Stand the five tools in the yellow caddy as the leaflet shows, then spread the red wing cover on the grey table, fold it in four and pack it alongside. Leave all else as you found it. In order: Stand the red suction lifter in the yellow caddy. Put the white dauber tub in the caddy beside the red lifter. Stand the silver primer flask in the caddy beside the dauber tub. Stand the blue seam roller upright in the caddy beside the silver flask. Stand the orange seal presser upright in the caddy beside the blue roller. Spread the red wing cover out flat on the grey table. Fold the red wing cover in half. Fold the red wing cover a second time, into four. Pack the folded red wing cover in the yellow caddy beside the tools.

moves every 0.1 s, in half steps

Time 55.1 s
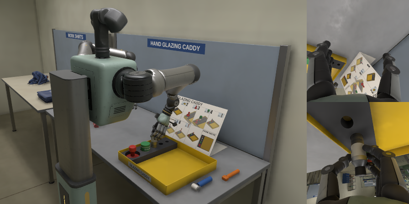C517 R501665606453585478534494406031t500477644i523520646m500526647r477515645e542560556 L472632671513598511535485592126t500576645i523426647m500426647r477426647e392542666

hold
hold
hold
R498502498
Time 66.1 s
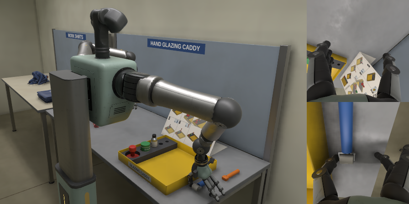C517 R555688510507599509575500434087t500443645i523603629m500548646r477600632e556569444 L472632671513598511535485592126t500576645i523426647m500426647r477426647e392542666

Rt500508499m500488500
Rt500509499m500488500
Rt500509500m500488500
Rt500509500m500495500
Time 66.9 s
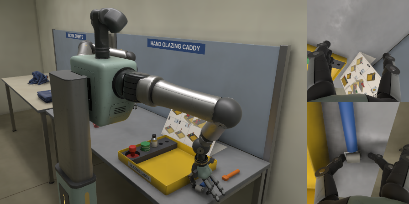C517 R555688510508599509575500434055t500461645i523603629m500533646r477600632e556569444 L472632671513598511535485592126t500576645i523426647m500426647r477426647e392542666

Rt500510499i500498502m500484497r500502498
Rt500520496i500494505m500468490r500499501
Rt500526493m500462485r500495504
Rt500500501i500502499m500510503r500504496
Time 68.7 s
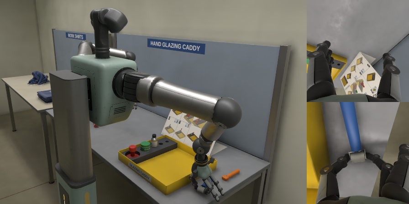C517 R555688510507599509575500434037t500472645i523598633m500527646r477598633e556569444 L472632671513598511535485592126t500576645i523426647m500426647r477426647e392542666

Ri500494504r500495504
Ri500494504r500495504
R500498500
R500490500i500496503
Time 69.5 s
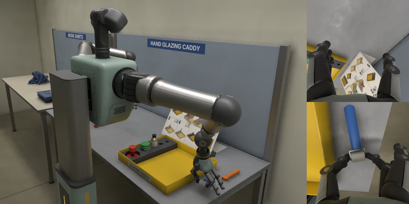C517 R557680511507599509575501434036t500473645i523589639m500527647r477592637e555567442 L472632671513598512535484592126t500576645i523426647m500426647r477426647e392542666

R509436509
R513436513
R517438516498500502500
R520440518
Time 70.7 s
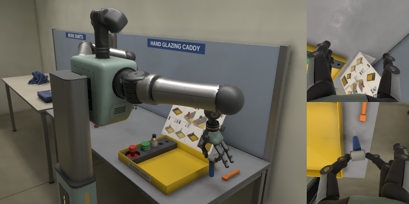C517 R567651519506600506575500434036t500473645i523589639m500527647r477589640e557558445 L472632671513598511535485592126t500576645i523426647m500426647r477426647e392542666

R498486498t500511497i500501499m500484495r500501499 L498500500
R498470502t500520493i500499500m500471489r500499500 L498502504
R491454513500502502500t500528488i500496502m500460480r500497502
R479446530t500528488i500494504r500494504e515472528
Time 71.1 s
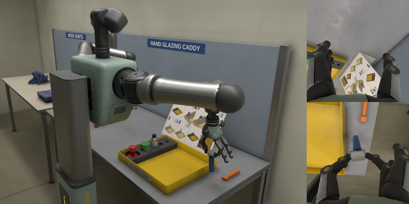C517 R566644521505600506574500433033t500474644i523587640m500525646r477588640e557557446 L472632671513598512535485592126t500576645i523426647m500426647r477426647e392542666

R467450551498504504500r500493504e529452557
R457458568497508506500i500494503r500495503e534438582
R450468580497508506500t500527489i500495502m500460480e532432600
R446476583497508506500i500496502r500497501e527442609
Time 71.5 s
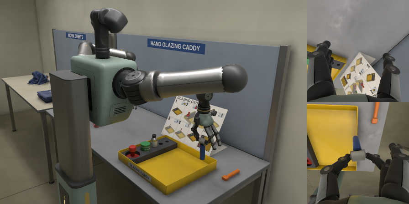C517 R558637534503600504571501430033t500475644i523581644m500525646r477582644e564545462 L472632671513598512535484592126t500576645i523426647m500426647r477426647e392542666

R446484583497510506500i500497501r500498501
R446490583497510506500
R443494585497508506500i500498501r500498501
R443496587497508506500
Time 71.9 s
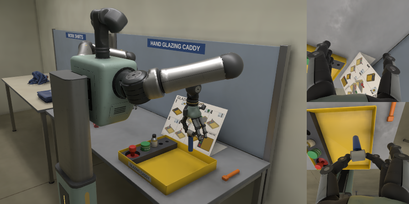C517 R544634555498600501565501424033t500475644i523578645m500525646r477580645e568538486 L472632671513598512535485592126t500576645i523426647m500426647r477426647e392542666

R443498585495510508500
R446498583495510506500e489494607
R446498583497510506500e482496605
R445498585497508506500e478500600
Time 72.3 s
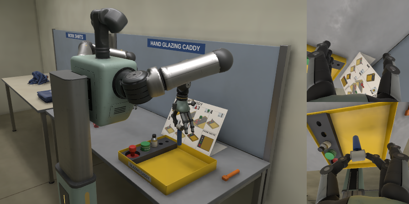C517 R532634574494600497559501419033t500475644i523578645m500525646r477578645e565537510 L472632672513598511535485592126t500576645i523426647m500426647r477426647e392542666

R446498583497508506500e475506594
R448498581497510506500e469508589
R448500581497510506500e463506587 L498498496
R448506579497508506500e453494586
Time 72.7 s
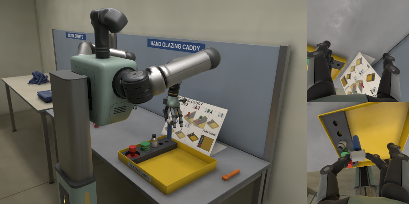C517 R520635593489599494553501415033t500475644i523578645m500525646r477578645e558538531 L472633672513598511535485592126t500576645i523426647m500426647r477426647e392542666

R450518576498508504500e450502583
R455530572498508504500e452522578
R458542564498508504500
R464546555500506504500
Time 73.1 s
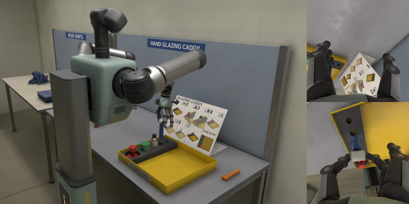C517 R510643609486599492548500412033t500475644i523578645m500525646r477578645e547541548 L471633672513598511535485592126t500576645i523426647m500426647r477426647e392542666

R474536540500504502500
R484522523
R491510509502502500500
hold
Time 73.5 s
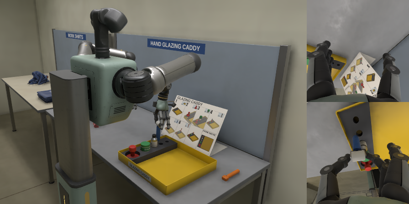C517 R507647614485599492547500412033t500475644i523578645m500525646r477578645e542546555 L471633672513598511535485592126t500576645i523426647m500426647r477426647e392542666

hold
hold
hold
hold
R500498496
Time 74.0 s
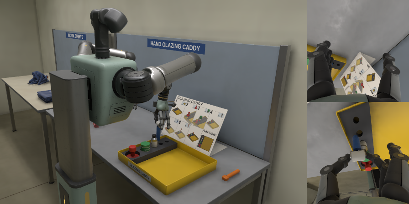C517 R507647614485599493547500412033t500475644i523578645m500525646r477578645e542547554 L472633672513598511535485592126t500576645i523426647m500426647r477426647e392542666

R501498494
hold
hold
hold
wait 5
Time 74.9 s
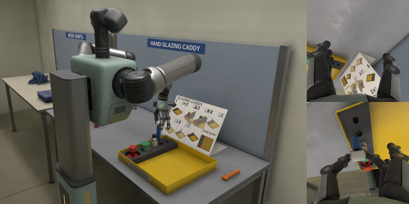C517 R507647614485599493547500412033t500475644i523578645m500525646r477578645e543547554 L472633672513598511535485592126t500576645i523426647m500426647r477426647e392542666

R506500497494500499500
R513502495490500499500
R512504497488500499500
R512504497490500499500
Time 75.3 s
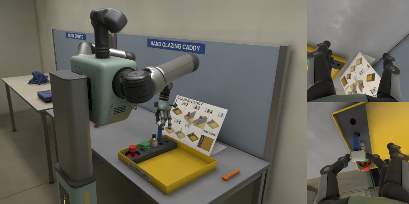C517 R509648614485598486547495412033t500475644i523578645m500525646r477578645e539547557 L472633672513598511535485592126t500576645i523426647m500426647r477426647e392542666

R508502497494500499500
hold
hold
hold
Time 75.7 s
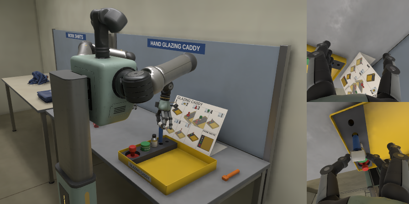C517 R510649614486598483547492412033t500475644i523578645m500525646r477578645e538547558 L472633672513598511535485592126t500576645i523426647m500426647r477426647e392542666

hold
hold
hold
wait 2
R500504496
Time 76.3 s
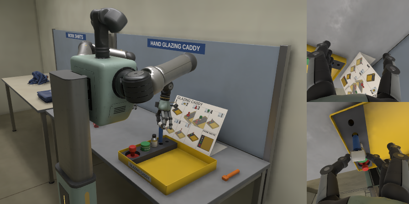C517 R510649614486598484547492412033t500475644i523578645m500525646r477578645e538547558 L472633672513598511535485592126t500576645i523426647m500426647r477426647e392542666

R502510498
R502512500
R500510498
hold
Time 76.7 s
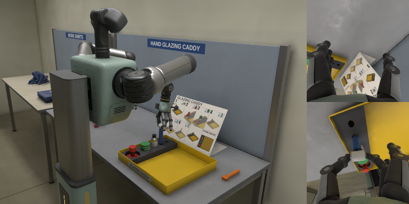C517 R511651614486598483547492412033t500475644i523578645m500525646r477578645e538549559 L472633672513598511535485592126t500576645i523426647m500426647r477426647e392542666

R500500496
hold
hold
R498500498
R498504498
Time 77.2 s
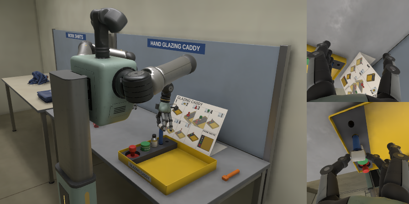C517 R511652614486598484547492412033t500475644i523578645m500525646r477578645e538549559 L472633672513598511535485592126t500576645i523426647m500426647r477426647e392542666

R498510498
R500512498
R500508498
R498506498
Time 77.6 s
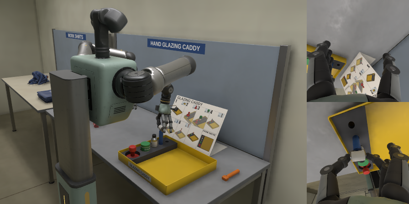C517 R511654614486598484547492412033t500475644i523578645m500525646r477578645e537551560 L472633672513598511535485592126t500576645i523426647m500426647r477426647e392542666

hold
hold
hold
R500500496
R500506496
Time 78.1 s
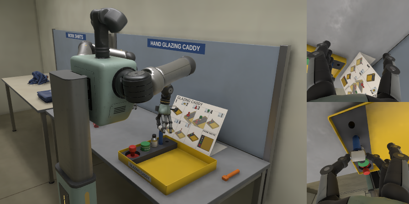C517 R511655614486598484547492412033t500475644i523578645m500525646r477578645e537551560 L472633672513598511535485592126t500576645i523426647m500426647r477426647e392542666

R500512496
R500518496
R500520496
R500520496
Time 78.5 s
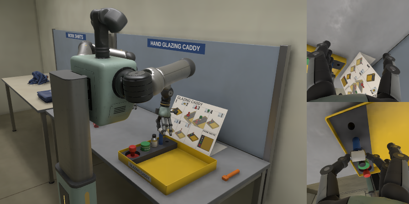C517 R511659614486598483547492412033t500475644i523578645m500525646r477578645e537554560 L472633672513598511535485592126t500576645i523426647m500426647r477426647e392542666

R498514498
R498508498t500520493m500468487
Rt500507498m500488497
Rt500499500m500500501
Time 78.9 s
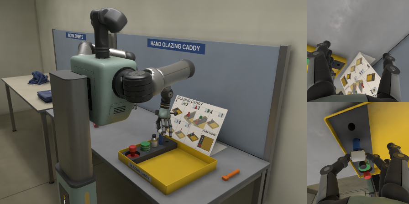C517 R511661614486598484547492412035t500474644i523578645m500526646r477578645e537555561 L471633671513598511535485592126t500576645i523426647m500426647r477426647e392542666

Rm500501500
Rt500499500
Rm500500499
Rt500497500m500502500
Rt500492500i500508496m500506500r500508496
Rt500488500i500516491m500510500r500514492
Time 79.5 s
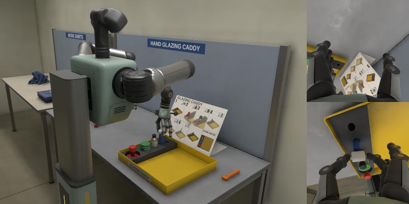C517 R511661614486598484547492412042t500470644i523579645m500530647r477579645e537555561 L472633672513598511535485592126t500576645i523426647m500426647r477426647e392542666

Rt500491500i500517490m500507500r500517489
Rt500495500i500515490r500516489
Ri500511492r500512491
Ri500508494r500508494
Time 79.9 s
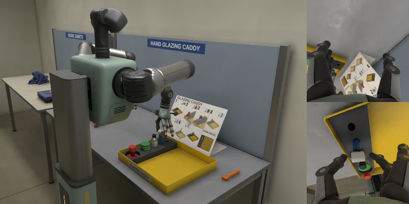C517 R511661614486598484547492412056t500463644i523597634m500536646r477598633e537555561 L472633672513598511535485592126t500576645i523426647m500426647r477426647e392542666

Ri500505496
Rr500502498
Ri500501499
hold
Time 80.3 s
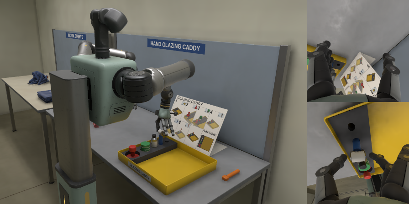C517 R511661614486598484547492412056t500463644i523602630m500536646r477602630e537555561 L472633672513598511535485592126t500576645i523426647m500426647r477426647e392542666

Rr500503497
Ri500501499
R500496496r500504496
R500482496
R500464496i500502498
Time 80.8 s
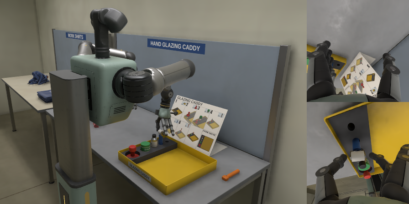C517 R511660614486598484547492412056t500463644i523601631m500536646r477600631e537554560 L472633672513598511535485592126t500576645i523426647m500426647r477426647e392542666

R503444492r500504496
R512436485500500498500t500502500m500498500r500503497
R529448471502498498500t500501500
R547472454504496498500t500508499i500500499m500488498r500501499
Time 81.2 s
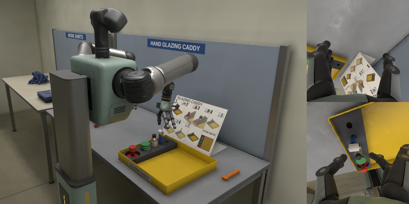C517 R514648612487598484547492412054t500463645i523601631m500535647r477600632e541546556 L471633672513598511535485592126t500576645i523426647m500426647r477426647e392542666

R564494440504496496500t500501500i500502498m500499500r500503497 L500498496500498500500
R573506431504496496500t500502500i500502498m500496500r500503497
R575508429504496496500t500500501m500502501 L500498498500500500500
R575506429504494496500i500504496
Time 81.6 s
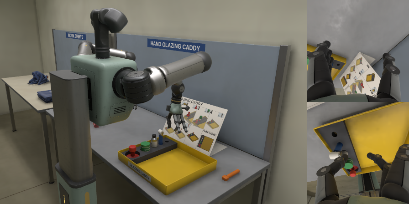C517 R530649598490599488550494413047t500466644i523599632m500531646r477599633e553544541 L472633672513598511534485593126t500576645i523426647m500426647r477426647e392542666

R573502429504494496500
R575500429505496494500m500501500e535484429
R577498429505496494500e529482428
R577498429505496494500
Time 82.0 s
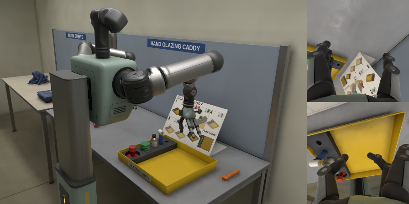C517 R547649583494599491553496415048t500466645i523600632m500532647r477599633e562540525 L471633672513598511535485593126t500576645i523426647m500426647r477426647e392542666

R575498429504494496500
R575498427504494496500
R577498427505496494500e522510418
R575498429505496494500e518514419
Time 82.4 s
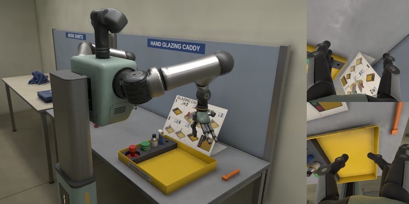C517 R564649568497600495556498417048t500466645i523599632m500532647r477599633e567540506 L472633672513598511535485593126t500576645i523426647m500426647r477426647e392542666

R575498427505496494500
R575500431507494495500
R571510435504494496500e507528430
R567524436502496496500
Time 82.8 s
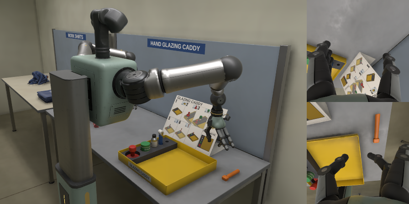C517 R580650554500600499559499420048t500466645i523599632m500532647r477599633e569543489 L472633671513598511535485593126t500576645i523426647m500426647r477426647e392542666

R562544442502498496500e504544454
R555558449505498494500e504550464
R547566454e503544474
R540562460502498496500
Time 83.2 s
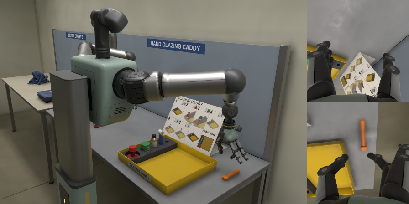C517 R593662542502600502561500420048t500466645i523599632m500532647r477599633e570553480 L472633671513598511535485593126t500576645i523426647m500426647r477426647e392543666

R529546473502496496500 L498498498
R518530482
R507512493
hold
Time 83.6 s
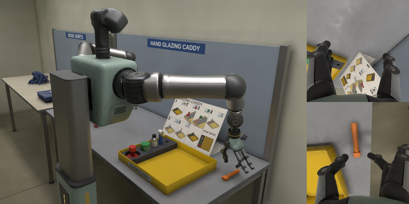C517 R598670538503600503562500422048t500466645i523599632m500532647r477599633e570557479 L472632671513598511535485593126t500576645i523426647m500426647r477426647e392543666

hold
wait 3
R498498500
hold
R496498500
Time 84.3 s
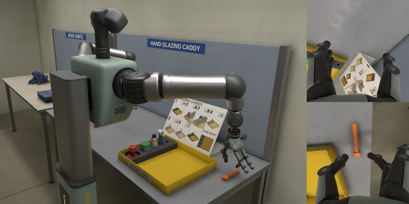C517 R598669539504600503562500421048t500466645i523599632m500532647r477599633e570557479 L472633671513598511535485593126t500576645i523426647m500426647r477426647e392543666

hold
hold
hold
R494506497
R487516493
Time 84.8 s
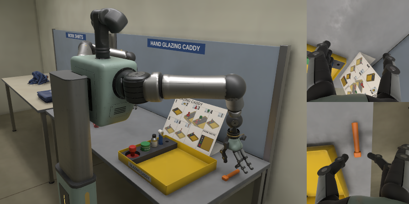C517 R597671538504600503562500422048t500466645i523599632m500532647r477599633e570557479 L472633671513598511535485593126t500576645i523426647m500426647r477426647e392543666

R477530488
R471542485e501528494
R473550485e499540494
R477550488500500500500e500536502
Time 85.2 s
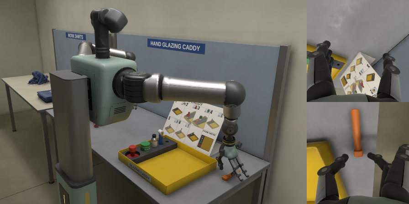C517 R591680536504600503562500421048t500466645i523599632m500532647r477599633e569562477 L472632671513598511535485593126t500576645i523426647m500426647r477426647e392542666

R485546490e501528510
R492538495
R496526496
R500514500
